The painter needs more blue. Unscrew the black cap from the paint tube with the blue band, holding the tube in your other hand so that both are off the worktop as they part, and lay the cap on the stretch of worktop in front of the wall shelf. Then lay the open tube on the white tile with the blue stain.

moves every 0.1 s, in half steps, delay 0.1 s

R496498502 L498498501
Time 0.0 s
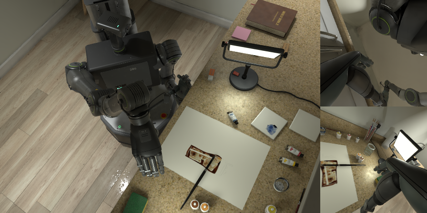C562 R475723323500600500524500403114t518487647i525624648m505625649r485625645l467623622e420731381 L489798437456431443444571457114t518513647i525376648m505376649r485375645l467377622e473892521

Lm500502500
Li498500500m500523498r500512501l500503502
Li495500500m500552482r500549492l502526508
Li494500500m502562455r502569465l507563495
Lm503543450r503556438l509570461
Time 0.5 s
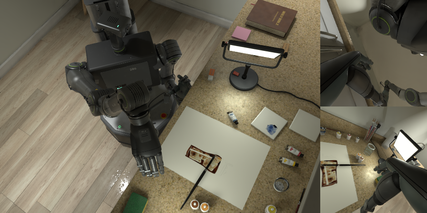C562 R475723323500600500524500403114t518487647i525624648m505625649r485625645l467623622e420731381 L489798437456431443444571457104t518513647i523376648m505405644r485397645l467386627e473892521

Li498500500m502517467r503524447l505542446
Ll501510460
Lm500501493l500500485
Lm500500494r500500498l501499494
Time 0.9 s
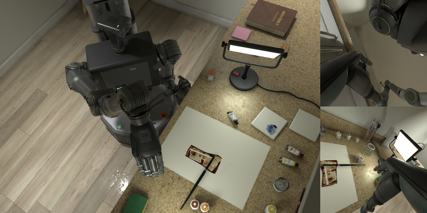C562 R475723323500600500524500403114t518487647i525624648m505625649r485625645l467623622e420731381 L489798437456431443444571457083t518513647i519376648m507448595r488452583l475455582e472892521

Ll500499497
Ri501500500r500488501l500497501 Ll501500498
Ri502500500m502500500r500451492l502474508 Ll500500499
Ri503500500r502431465l507437495
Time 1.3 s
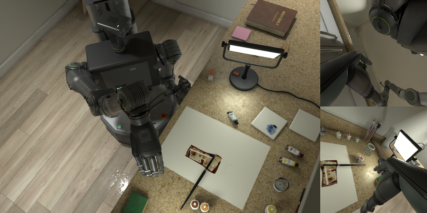C562 R475723323500600500524500403114t518487647i525624648m505625649r485622645l467622623e420731381 L489798437456431443444571457083t518513647i518376648m507448588r488452579l474454572e473892521

Rm502500500r503444438l509430461
Rr503476447l506457446
Rl501490460
Rl500501486
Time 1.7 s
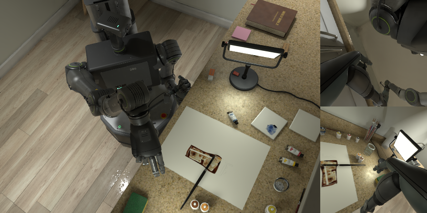C562 R475723323500600500524500403114t518487647i528624648m507625649r488548586l475544589e420731381 L489798437456431443444571457083t518513647i518376648m507448588r488452579l474454571e473892521

Rr500500498
Rl501500498 L498496501
R499492503e500494500 L498492501e502494499
R498484501l501500498e500486500 L498484501e502486499
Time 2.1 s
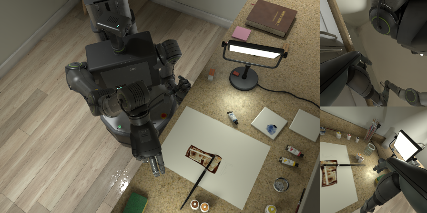C562 R475723323500600500524500403114t518487647i528624648m507625649r488548579l475545574e420731381 L489797437456431443444571457083t518513647i518376648m507448588r488452579l474454571e473892521

R497474503e500478500 L498476501e500476500
R496466502l500501499e499470498 L498468501e500468500
R496458502e499462498 L498460501e500460500
R496450502l500501499e500452500 L498452501e500452500
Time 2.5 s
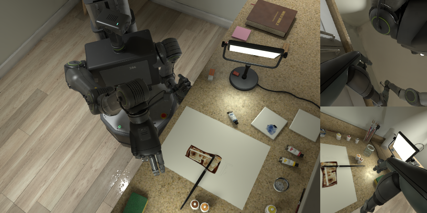C562 R475719323500600500524500403114t518487647i528624648m507625649r488548579l475546572e420728381 L489794437456431443444571457083t518513647i518376648m507448588r488452579l474454571e473889521

R496442502e499444503 L499442503e502448499
R496434502e500432509 L499436503e505446496
R496430502e499424513 L496430502e506446493
R497432503e499428512 L496432502e506446493
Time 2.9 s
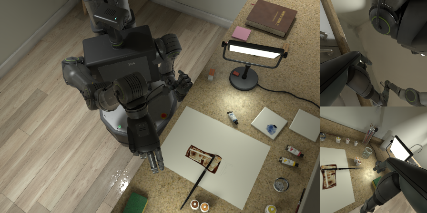C562 R475710323500600500524500403114t518487647i528624648m507625649r488548579l475547571e420719381 L489785437456431443444571457083t518513647i518376648m507448588r488452579l474454571e473881521

R497438503e500438504 L496438502e503446497
R498444501e500446500 L498442501e502446499
R498444501e502446499 L498444501e502444499
R498442501e500446500 L498444501e502444499
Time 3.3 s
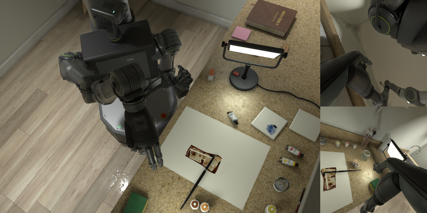C562 R475700323500600500524500403114t518487647i528624648m507625649r488548579l475547571e420708383 L489775437456431443444571457083t518513647i518376648m507448588r488452579l474454571e473872520

R497440503e500444500 L498442501e501444497
R496440502e501442502 L498440501e501444497
R496442502e500444500 L498442501e501444497
R496442502e501442502 L498440501e501444497
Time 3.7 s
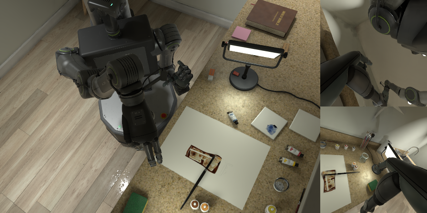C562 R475691323500600500524500403114t518487647i528624648m507625649r488548579l475547571e420699383 L489765437456431443444571457083t518513647i518376648m507448588r488452579l474454571e474863520

R496442502e500444500 L498442501e500444500
R496444502e501446497 L496444502e500444500
R496440502e501442502 L497442503e502444499
R496442502e500444500 L496442502e502444499
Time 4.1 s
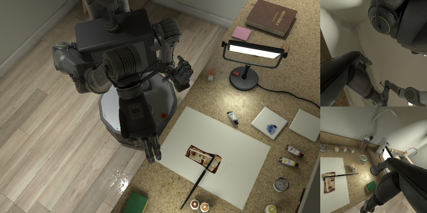C562 R475682323500600500524500403114t518487647i528624648m507625649r488548579l475547571e420689383 L489756437456431443444571457083t518513647i518376648m507448588r488452579l474454571e473854520

R497442503e500444500 L498442501e502444499
R497444503e501448497 L498444501e502444499
R497442503e500442500 L498442501e501444497
R496442502e500442500 L498442501e501444497
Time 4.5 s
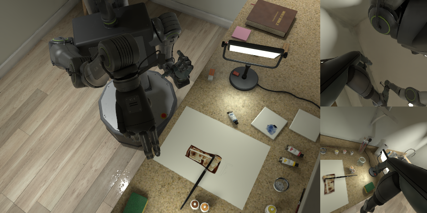C562 R475673323500600500524500403114t518487647i528624648m507625649r488548579l475547571e420681382 L489747437456431443444571457083t518513647i518376648m507448588r488452579l474454571e473845520

R496442502e500444500 L496442502e502444499
R496440502e501442502 L497440503e501444497
R496442502e500444500 L496442502e502444499
R496440502e501440502 L498440501e503444497
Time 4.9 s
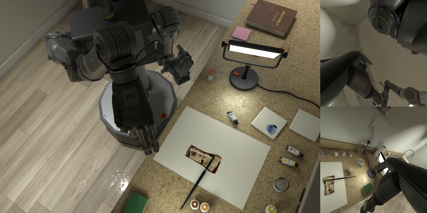C562 R475664323500600500524500403114t518487647i528624648m507625649r488548579l475547571e420671382 L489738437456431443444571457083t518513647i518376648m507448588r488452579l474454571e473836521

R497442503e501446497 L498444501e502444499
R497442503e500444500 L498442501e502444499
R496442502e500444500 L496442502e501444497
R496442502e501442502 L496440502e501444497
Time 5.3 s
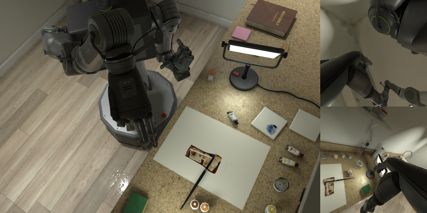C562 R475655323500600500524500403114t518487647i528624648m507625649r488548579l475547571e420662382 L489729437456431443444571457083t518513647i518376648m507448588r488452579l474454571e473827521

R496442502e500442500 L496442502e501444497
R495442504e499444498 L497442503e502444499
R497442503e500442500 L499442503e504446498
R496444502e499446498 L498444501e502444499
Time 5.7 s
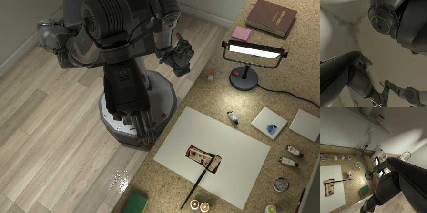C562 R475646323500600500524500403114t518487647i528624648m507625649r488548579l475547571e420653382 L489720437456431443444571457083t518513647i518376648m507448588r488452579l474454571e473817521

R496442502e500444500 L498442501e501444497
R496440502e500442500 L496442502e501444497
R495440502e499440503 L496440502e501444497
R495440504e500442500 L496442502e501444497
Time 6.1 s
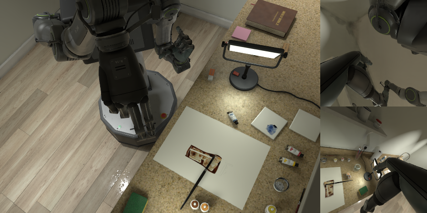C562 R475637323500600500524500403114t518487647i528624648m507625649r488548579l475547571e420644382 L489711437456431443444571457083t518513647i518376648m507448588r488452579l474454571e473808521

R495444504e501446497 L496444502e502444499
R496448502e501454493 L496448502e500444500
R496456502e501464487 L496454502e497442503
R496464502e501470488 L498462501e497452503
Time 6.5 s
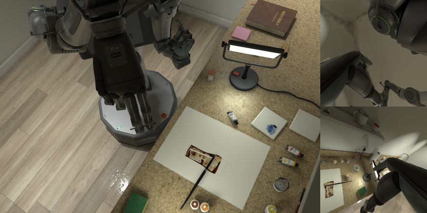C562 R475628323500600500524500403114t518487647i528624648m507625649r488548579l475547571e420636382 L489702437456431443444571457083t518513647i518376648m507448588r488452579l474454571e473799521

R496472502e501476493 L498472501e500466500
R497480503e500482500 L498480501e502480499
hold
hold
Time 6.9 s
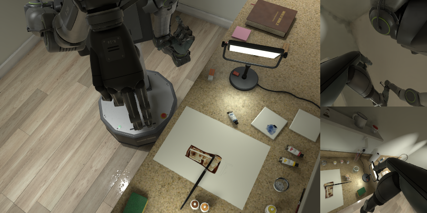C562 R475624323500600500524500403114t518487647i528624648m507625649r488548579l475547571e420632380 L489698437456431443444571457083t518513647i518376648m507448588r488452579l474454571e473792521

R495496502
hold
hold
hold
L497498503
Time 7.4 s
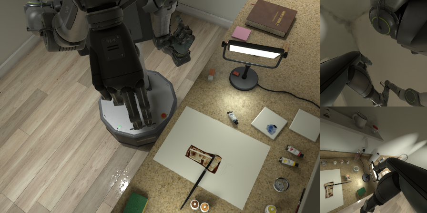C562 R475624323500600500524500403114t518487647i528624648m507625649r488548579l475547571e420631380 L489698437456431443444571457083t518513647i518376648m507448588r488452579l474454571e473792521

R497496503
R496492502
R496488502e501490502 L496500502e498490501
R495482502e500486500 Le495482504
R495478504e501482497 Le494476505
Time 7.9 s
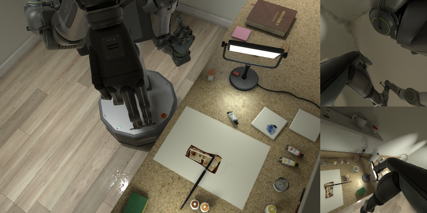C562 R475623323500600500524500403114t518487647i528624648m507625649r488548579l475547571e420630381 L490698437456431443444571457083t518513647i518376648m507448588r488452579l474454571e472792522

R497474503e500476500 Le493472508
R497470503e500470500 Le493466508
R496464502e500464500 Le493460510
R496458502e500460500 Le492456510
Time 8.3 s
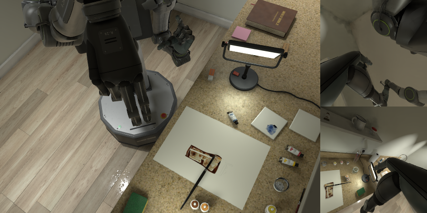C562 R475619323500600500524500403114t518487647i528624648m507625649r488548579l475547571e420627381 L489698437456430443444571457083t518513647i518376648m507448588r488452579l474454571e471787523

R495454502e500456500 Le492452510
R495452502e500452500 Le493448510
R495448502e500450500 Le495446509
R496446502e500446500 Le497444508
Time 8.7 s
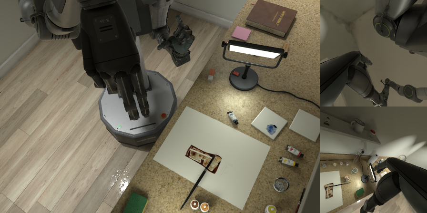C562 R475611323500600500524500403114t518487647i528624648m507625649r488548579l475547571e420620381 L489698437457430443444571457083t518513647i518376648m507448588r488452579l474454571e469779525

R497442503e501442502 Le497442508
R497440503e500440504 Le499442507
R497438503e500436504 Le501442506
R495436502e500436504 Le502442504
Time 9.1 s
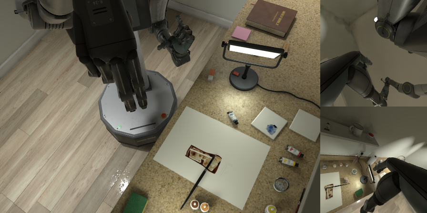C562 R475602323500600500524500403114t518487647i528624648m507625649r488548579l475547571e420611381 L489698437457430443444570457083t518513647i518376648m507448588r488452579l474454571e467770527

R495436502e500434504 Le503442503
R495436502e500434504 Le505444502
R497438503e501436506 Le506444499
R497438503e500436504 Le508446499
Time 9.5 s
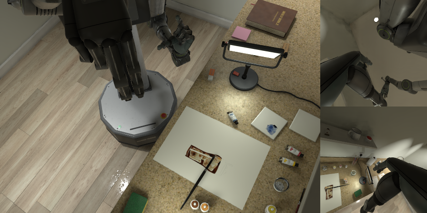C562 R475592323500600500524500403114t518487647i528624648m507625649r488548579l475547571e420600382 L489698437457430443444571457083t518513647i518376648m507448588r488452579l474454571e467760528

R497440503e499440503 Le508446499
R495442502e500442500 Le509446496
R495444502e499446498 Le509448496
R495446502e500450496 Le510448493
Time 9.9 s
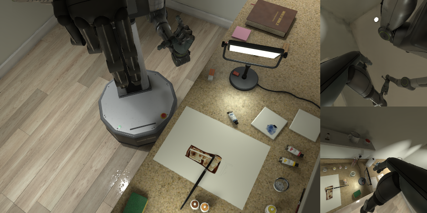C562 R475583323500600500524500403114t518487647i528624648m507625649r488548579l475547571e420590382 L489698437457430443444570457083t518513647i518376648m507448588r488452579l474454571e467751528

R495450502e500456491 Le512448492
R496454502e501462488 Le512450492
R496458502e500464491 Le512456492
R497462503e501464497 L498496501e510464493
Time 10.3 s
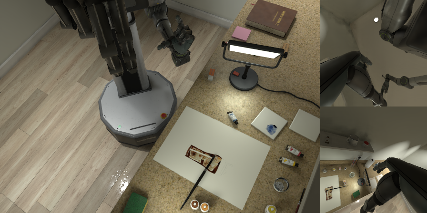C562 R475575323500600500524500403114t518487647i528624648m507625649r488548579l475547571e420583381 L489698437457430443444570457083t518513647i518376648m507448588r488452579l474454571e468742528

R495466504e500468500 Le510472493
R495472504e500472500 Le508478494
R495476502e498476501 L496496502
R495482502e498482501
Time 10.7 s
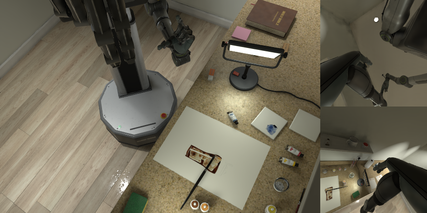C562 R475570323500600500524500403114t518487647i528624648m507625649r488548579l475547571e420578380 L490698437457430443444571457083t518513647i518376648m507448588r488452579l474454571e469737527

R495488502
R495492502
hold
hold
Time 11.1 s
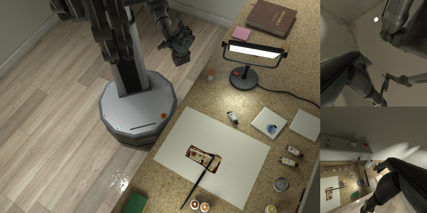C562 R475569323500600500524500403114t518487647i528624648m507625649r488548579l475547571e420576380 L489698437456430443444571457083t518513647i518376648m507448588r488452579l474454571e470735527

hold
hold
R498514495504504498500t500503501i500495501m500497500 L502504481511500500500t500497501i500503501
R500532485507508497500t500506501i500491501m500494500 L508508459523498503500t500494501i500506501
R501556473513514494500t500509501i500490500m500491500 L514516430538496502500t500491501i500509501
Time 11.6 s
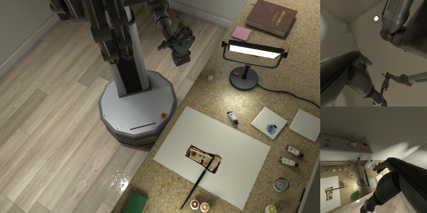C562 R475569322500600501523501403114t518489647i528620649m507623649r488548579l475547571e420576381 L490698436456432441444572459080t518511647i518378648m507448588r488452579l474454571e470735527

R503574463516518493500t500510500i500490500m500490500 L520522408551494505500t500490500i500509500
R504590454520522491500t500510500i500491500m500490500 L526528387564494506500t500490500i500509500
R504604450524524489500t500510500i500490500m500490500 L533534373573492506500t499490500i499509500
R502614446524526489500t500510500i500490500m500489500 L537544369578488508500t499490500i499510500
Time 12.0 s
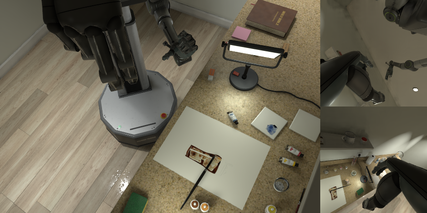C562 R477582316505599510513510401088t518502648i528606649m507610649r488548579l475547571e420581378 L493703419459450424443579479061t518498648i518391649m507448588r488452579l474454571e472735527

R502620446524528489500t500510500i500490500m500489500 L543552373578484508500t500491497i500510495
R499624450524528489500t500510500i500490500m500489500 L547558386575480510500t500490490i500511489
R497628451524530489500t500510500i500489500m500490500 L553560404570478510500t501490484i501510484
R495630454524530489500t500510500i500489500m500490500 L553560423564476510500t501493486i502509486
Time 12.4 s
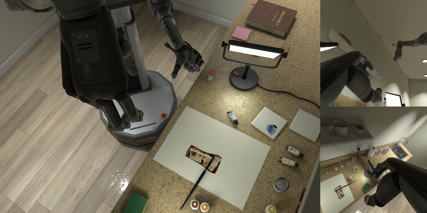C562 R478601308513597523499523403062t518515648i528593649m507595649r488548579l475547571e420589373 L501713398466484407440579508039t518484641i518406640m507448588r488452579l474454571e474736526

R493632455523530492500t500509500i500489500m500490500 L553558438557476509500t501494490i501508492
R491634460523530492500t500510500i500490500m500489500 L552552450552474509500t501493495i500503497
R487636462521530493500t500510500i500494500m500489500 L552548459549474511500t500495498i500503500
R484636465520530491500t500511500i500495500m500495500 L553544467545472512500t500498499
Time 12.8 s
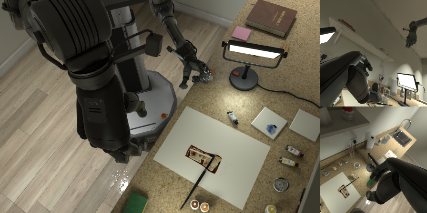C562 R478622301523592532485536408035t518527648i528579650m507582649r488548579l475547571e419598369 L510723387478513403434571525025t519475628i520415629m507448588r488452579l474454571e477737524

R482636466518530492500t500504500m500495500 L556544473543472511500
R481636469517530490500t500504500 L555540477541470512500
R480636472517530490500t500505498i500496499m500496499r500500499l500500499 L555536481539468513500t500498500i500503499m500500499r500500499l501500499
R479638472517530488500t500502500i500499500m501500500r500501500 L554532489536466517500t500499500i500500499m500501500r500499500l501500500
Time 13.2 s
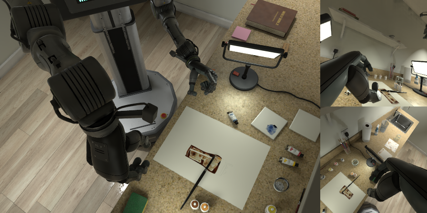C562 R477644295533587537472547416023t518535648i528575650m507575649r488548579l475547571e417610364 L520732382490534407425559530023t519474628i520417630m507448588r488452579l474454571e478738521

R476638476517532488500r500500501 L556528492535464519500t501499500i500499500m500500501r500499500
R472638477517534488500m500501500r500500501 L559524495537460523500m500500501r500500501
R469636481518538485500i500501500 L560520497537456527500
R466630489517540484500 L556514499535450534500
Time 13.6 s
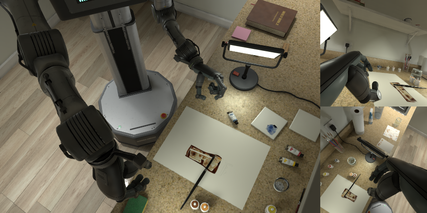C562 R475664290543582538463555425021t518536648i528574649m508575649r488548579l474547571e413627360 L528737381501550413416547526022t520472628i520417629m507448589r488452579l475454571e480740515

R464622494517542484500 L549508497533446540500
R461612502517544484500 L540500491531444543500
R458602510519544485500 L528492480526444548500
R458594519521546484500 L524488471525444546500
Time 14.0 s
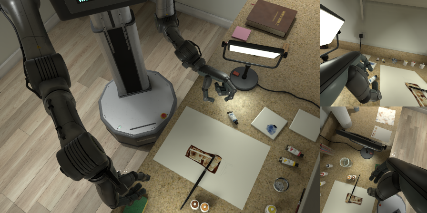C562 R470686288561573533451566443021t518536648i528575649m507575649r488548579l474547571e406648358 L539740380511568427403522505022t520472628i520416630m507448589r488452579l475454571e482742501

R457584526522544486500 L531492471528444542500
R457574531523544487500 L542502477531448534500
R458562532522540490500 L556514492533452525500
R462552533519534494500 L560528501531462515500
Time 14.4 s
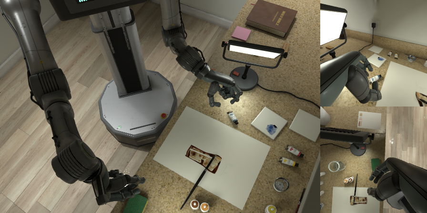C562 R464699291573564523445576465021t518536648i528575649m507575649r488548579l474547571e399668360 L544741376514580442403501478022t520472628i520416630m507448589r488452579l475454571e492742478

R467542533517528494500 L549540502523474507500
R471534528515524495500 L531546495
R475528522512520497500 L516544491507494501500
R481520517510514498500 L506534489
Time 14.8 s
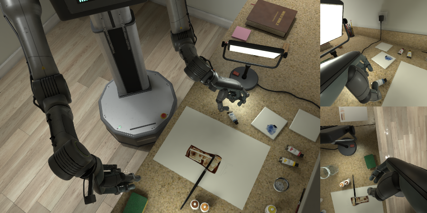C562 R459706295579560516443580481021t518536648i528575649m507575649r488548579l474547571e393680363 L552748376518587454407500464022t520472628i520416630m507448589r488452579l475454571e502739468

hold
L501510497
hold
hold
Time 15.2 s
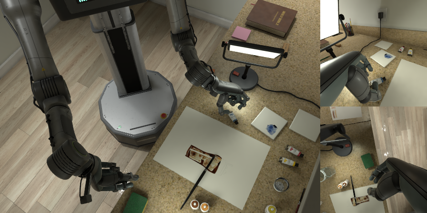C562 R458709297580559514443581487021t518536648i528575649m507575649r488548579l474547571e392683364 L553752375518587455407500464022t520472628i520416630m507448589r488452579l475454571e503739468

hold
R496498502
hold
L496496502
R495496504 L497494503
hold
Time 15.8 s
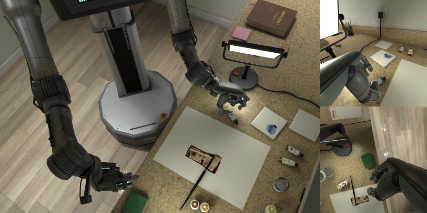C562 R458709297580559515443581487021t518536648i528575649m507575649r488548579l474547571e392683364 L553752375518587455407500464022t520472628i520416630m507448589r488452579l475454571e503739468

hold
hold
R496498502
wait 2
L498500501
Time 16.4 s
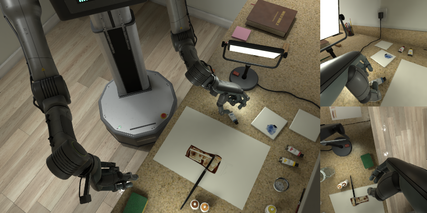C562 R457709297580559515443581487021t518536648i528575649m507575649r488548579l474547571e391683364 L553752375518587455407500464022t520472628i520416630m507448589r488452579l475454571e503739468

L499504498
L500508496
L500510496
L500510496
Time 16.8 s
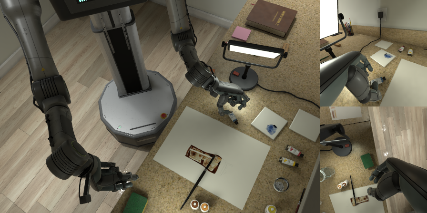C562 R457708297580559515443581487021t518536648i528575649m507575649r488548579l474547571e391683364 L553753375518587455407500464022t520472628i520416630m507448589r488452579l475454571e503739468

L501510497
L503510497
L503510497
L502510495
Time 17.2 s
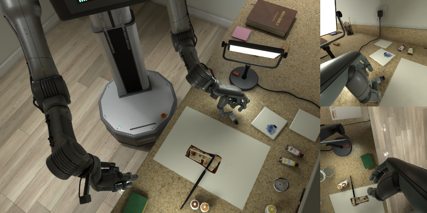C562 R457708297580559515443581487021t518536648i528575649m507575649r488548579l474547571e391683364 L554755374518587455407500464022t520472628i520416630m507448589r488452579l475454571e503739468

L502510495
L502510495
L502510495
L502510495
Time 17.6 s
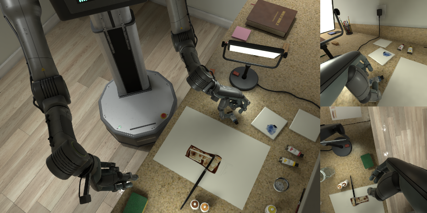C562 R457708297580559515443581487021t518536648i528575649m507575649r488548579l474547571e391683364 L554757373518588455407500464022t520472628i520416630m507448589r488452579l475454571e503739467

L502508495
L502508495
L502510495
L501510493
